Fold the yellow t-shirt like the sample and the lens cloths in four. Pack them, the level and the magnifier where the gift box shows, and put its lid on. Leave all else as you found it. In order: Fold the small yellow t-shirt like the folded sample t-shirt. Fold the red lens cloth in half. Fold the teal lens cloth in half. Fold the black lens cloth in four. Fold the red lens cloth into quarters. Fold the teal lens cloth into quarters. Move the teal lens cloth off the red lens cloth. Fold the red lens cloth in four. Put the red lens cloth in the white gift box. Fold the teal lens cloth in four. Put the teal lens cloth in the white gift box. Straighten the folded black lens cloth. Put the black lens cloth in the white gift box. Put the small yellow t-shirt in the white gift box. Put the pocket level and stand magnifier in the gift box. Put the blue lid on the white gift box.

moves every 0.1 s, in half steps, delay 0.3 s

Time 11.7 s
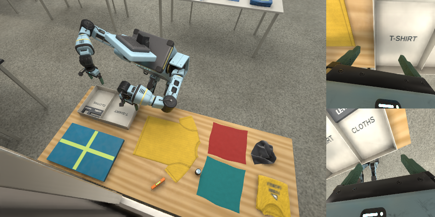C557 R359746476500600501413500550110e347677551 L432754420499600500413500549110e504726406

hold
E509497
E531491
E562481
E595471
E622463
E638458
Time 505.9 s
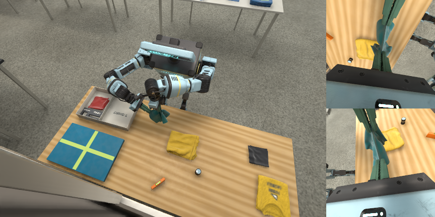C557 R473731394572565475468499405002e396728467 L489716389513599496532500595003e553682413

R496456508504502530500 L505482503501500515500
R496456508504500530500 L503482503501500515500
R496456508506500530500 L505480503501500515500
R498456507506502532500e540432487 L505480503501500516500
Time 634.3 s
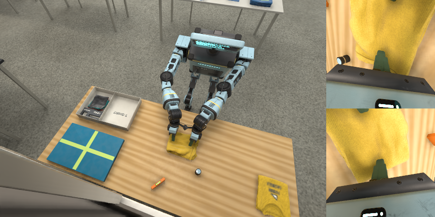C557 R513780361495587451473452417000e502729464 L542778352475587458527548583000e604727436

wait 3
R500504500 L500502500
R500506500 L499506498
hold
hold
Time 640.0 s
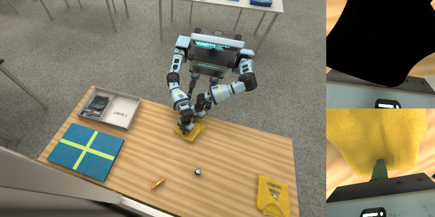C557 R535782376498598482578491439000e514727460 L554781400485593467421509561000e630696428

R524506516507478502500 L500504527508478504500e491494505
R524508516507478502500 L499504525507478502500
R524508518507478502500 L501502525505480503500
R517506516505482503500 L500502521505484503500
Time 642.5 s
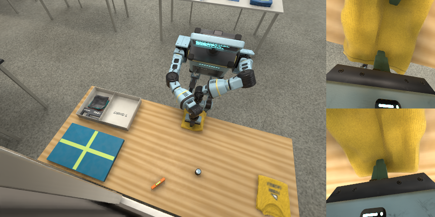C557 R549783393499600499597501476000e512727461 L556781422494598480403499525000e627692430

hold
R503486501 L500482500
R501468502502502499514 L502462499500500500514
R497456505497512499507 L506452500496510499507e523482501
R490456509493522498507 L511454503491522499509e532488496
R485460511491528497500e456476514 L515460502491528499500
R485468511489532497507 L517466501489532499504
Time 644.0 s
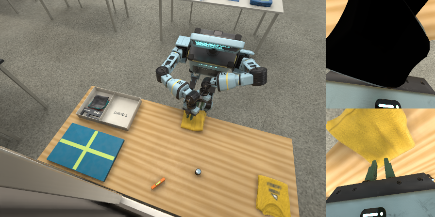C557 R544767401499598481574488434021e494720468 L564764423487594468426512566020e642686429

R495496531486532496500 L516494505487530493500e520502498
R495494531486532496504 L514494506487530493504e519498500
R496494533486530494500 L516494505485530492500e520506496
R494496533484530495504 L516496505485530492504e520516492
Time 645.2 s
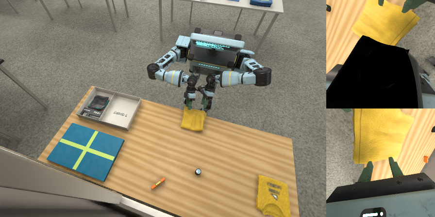C557 R543766424491585448513449415046e476724480 L573764427480582447487551585045e648686429

R506510540482528489500 L506510506481526487500
R507512542481526491506 L507512508479524488507
R507520537478520496500 L509520514476518491500
R507532536475514501508 L508530520474510496507
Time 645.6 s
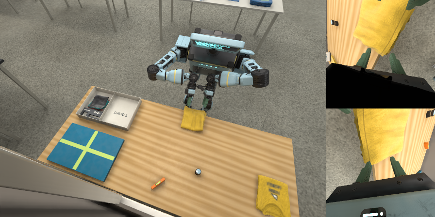C557 R545769435485576437488436424054e476729480 L575767429477575439511565575053e645688428

R509542535471508507500 L508540527471504503500
R509544531468504510503e543538476 L509546529469500508504
R508540520469502509500e548498466 L507540521469498509500
R510536512475500508500e571438446 L503534510473498508500
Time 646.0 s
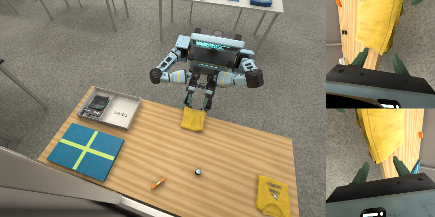C557 R547775443478563425481422440068e482737477 L577774433473563427520578560067e633692428

R506532505478500509500e603400434 L501532504477500507500
R501528504481502508500e620404442 L503528503479500507500
R496518501487502504500e602430464 L501518504485500505500
R496508499494502502505e554464485 L499508503492500502504
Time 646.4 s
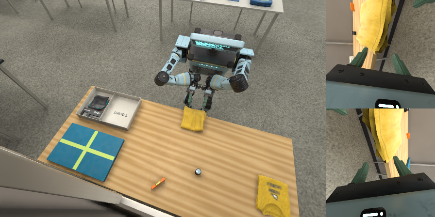C557 R549782446475546415485411456071e492733469 L578781435471546416515589544071e619702430

hold
hold
R500500500500500500497
hold
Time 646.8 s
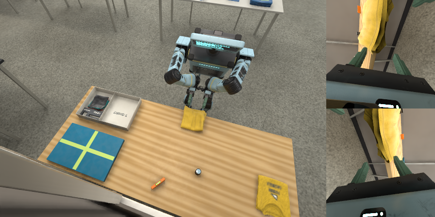C557 R548785446473537411488407465076e512718461 L578784436469537412512593535075e611710432

hold
R496502495503500501508 L500502492500500500506
R494504487503500501525 L499502484500500500523
R491504478500500500500 L499504475
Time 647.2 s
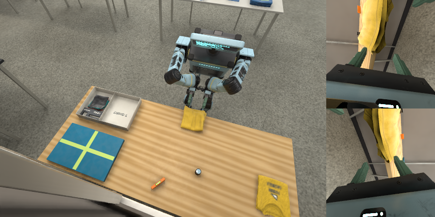C557 R548785446473537411488407465073e512718461 L578784436469537412512593535075e611710432

R487506473500500500510 L499506469500500500509
R486504469 L496506468e513488496
R488502468 L492504467e511482496
R490502468 L490502468e511482496
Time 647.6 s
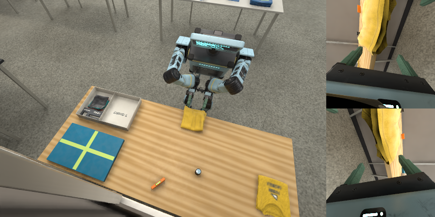C557 R546786441472538412489407464102e509716462 L577785431469537412512593535102e614709431

R490502468 L490500468
R490500468e491482505 L490500468
R489496466499500498504 L490498468500500500505
R490498468 L490498468
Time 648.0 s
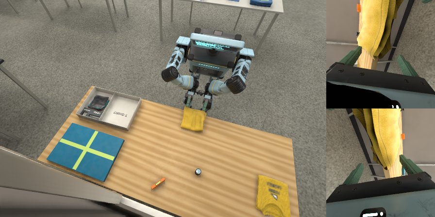C557 R543787434472538412489407464102e506713463 L575786424469537412512593535102e616706430

R491498469 L491500469500500500496e524502488
R492498473 L492500473e529510485
R494498481e484504503 L494500481e525508486
R495500491
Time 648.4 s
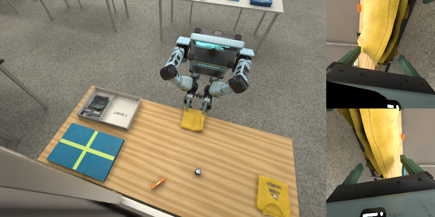C557 R541787428473538412488407464106e505711464 L573785417469537412512593535107e619704429

hold
R501500502500500500503 L500500500
hold
R502500499500500500495
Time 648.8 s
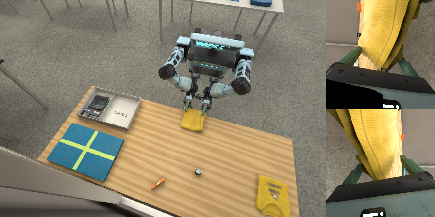C557 R540786424472538412488407464106e502710465 L572785414469537412512593535103e623706427

hold
R500500500
hold
hold
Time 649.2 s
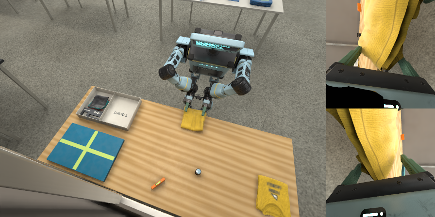C557 R540786425472538412488407464104e502710465 L572785414469537412512593535103e623706427

R501494504500500500487 L501494504500500500487
R502488508500500500474 L502488508500500500475
R504484513 L504486513
R506484519500500500486 L506484519500500500490
R507486523 L507484523500500500490
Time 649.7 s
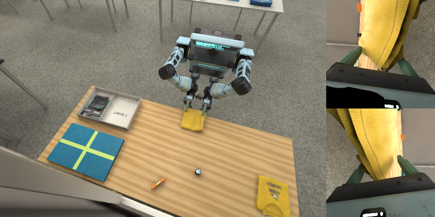C557 R541786425473538412488407464084e502710465 L572784414469537412512593535094e623706427

R507486521500500500486 L507484523500500500474
R505486517 L505486517
R504486513498500501489 L504488511500500500486e499488503
R502488506 L502488506e497488505
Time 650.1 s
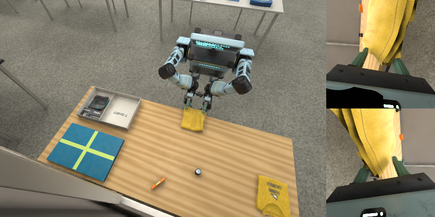C557 R542782429473538412488407464057e502709465 L574781419469537412512593535062e624704427

R499490498500500500500 L500488500
hold
L499498498
hold
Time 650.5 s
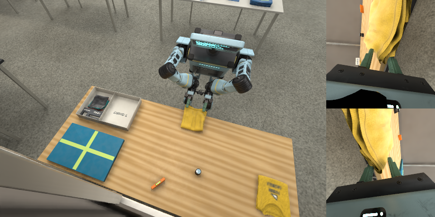C557 R542779431473537411488407465040e502707466 L575778421469537412512593535040e624701428

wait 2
R498494494 L498496494
R496490489500500500503 L496492489500500500503
R496488487 L495490485
R496492487500500500491e499484504 L495492485500500500490
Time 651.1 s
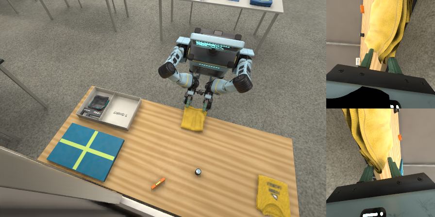C557 R542779431473537411488407464040e502707466 L574778421469537412512593535040e624701428

R496496487 L496496487
R496500489500500500485 L497500490500500500485
R498504492 L498504494
R499508498500500500490 L499508498500500500490
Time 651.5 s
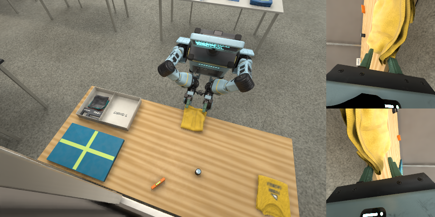C557 R541777428473537411488407464034e501703467 L573776417469537412512593535033e626699428

R501510504 L501510502
R501510504500500500492 L501508504500500500492
R501510504500500500492 L501508504
R501508502 L501508504
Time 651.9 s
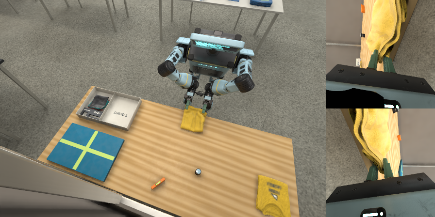C557 R541778427473537411488407465016e501705467 L573777417469537412512593535016e626700428

R501504502 L501506502
hold
hold
hold
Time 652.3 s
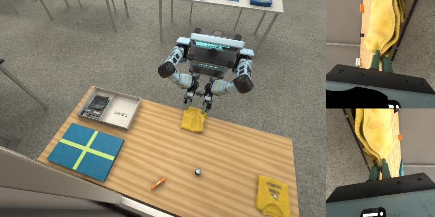C557 R541780428473537411488407465008e501706466 L573779417469537412512593535008e625701428

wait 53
R499492496504500499500 L499492496506500498500
R498482494510500497500 L498482494510500497500
R498470492515500495500 L500470492515500495500e542466500
R497462490521500493500e458458534 L499462490519500494500e563470493
R496460489523500493500e447470539 L496460489521500493500e569478491
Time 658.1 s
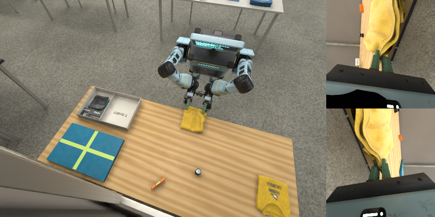C557 R541779428473538412488408463008e500705467 L573778417470539413512592537008e626700427

R496462489523498493500 L496462487522500491500e565484494
R496462489522498491500 L496462487522500491500e556480499
R496460489522500491500e466478533 L496462487523500493500
R497462490523500493500e465494530 L496464489523500493500e543484503
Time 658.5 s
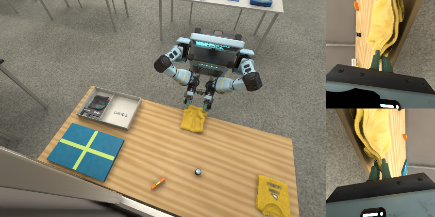C557 R541772426474552418484414451008e492698473 L573771415472551419516586549008e638694426

R497464490523500493500e474490525 L497464490521500493500e542498500
R497466490520500492500e484480524 L500468492523500493500e532496501
R498466492520500492500e491480519 L500468492523500493500
R498466494523500493500e493482517 L498468492521500493500
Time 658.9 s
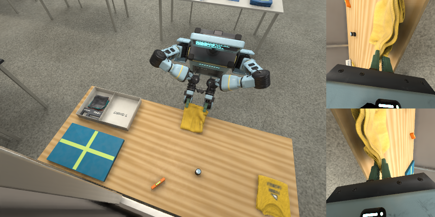C557 R540763423478567429479425437008e485693480 L572762413475566429521575563008e649690427

R498468494523500493500e496484514 L498468492521500493500
R498474494517500495500e496494508 L498474494517500495500
R499480496511500496500e494504502 L499482496513500496500
R499490498508500498500 L499490498
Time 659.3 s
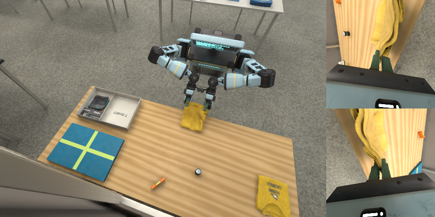C557 R539755421483580443475440424008e482688486 L571754411480580443525560576008e655687428

hold
hold
hold
hold
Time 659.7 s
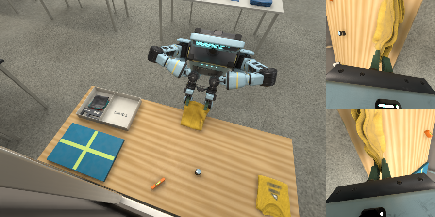C557 R539752421485585449473447419008e482688486 L571750410481585450526553581008e656686428

hold
R498492501504500499500 L502492499506500498500
R499482503510500497500 L502482499511500496500
R501468502517500495500 L502468499517500493500
R501460504520500492500 L503462503520500492500e500500500
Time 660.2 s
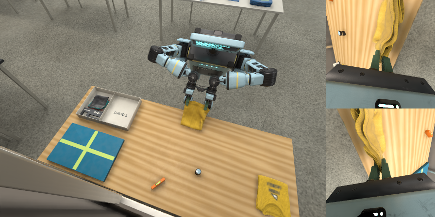C557 R539752421485585450473448419008e482688486 L571750410482585450526553581008e656686428

R499458504522500491500e500502500 L501458504523500493500e498512494
R499458504525498492500e501512491 L503460503523500493500e494510495
R501458510525498492500 L504458507523500493500
R505454517523500493500 L505454515523500493500
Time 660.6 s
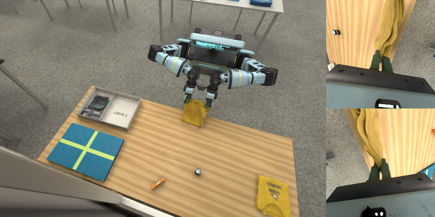C557 R539743422490592463471462412007e482687487 L572742411486592464529538588008e656687428

R508452525521500493500 L508450525523500493500
R509450529521500493500 L509450529520500492500
R509450531521500493500 L509450531520500492500
R510452532519500494500 L509454531521500493500e493480511
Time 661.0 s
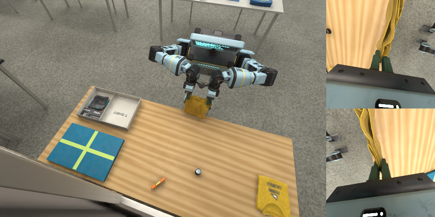C557 R540733425495598480470480407007e483686486 L573732414491598481531520593008e654685429

R512460538517500495500 L514460538517498495500
R516466545515500495500 L516466545513498496500
R517470549513500496500e502482512 L515470550513500496500
R518470551513500496500e502480514 L515470550513500496500
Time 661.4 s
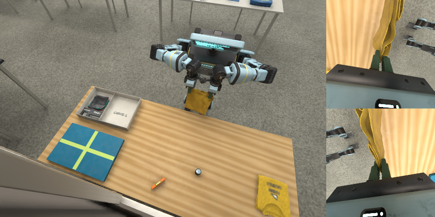C557 R542724431499600493469493405007e485684486 L575723420496600495531506595008e653683430

R516474552513500496500 L517472549513500496500
R516478552513500496500 L518476551513500496500
R517482553511500496500 L517482553511500495500
R517486553510500497500 L517486553509500495500e509486510
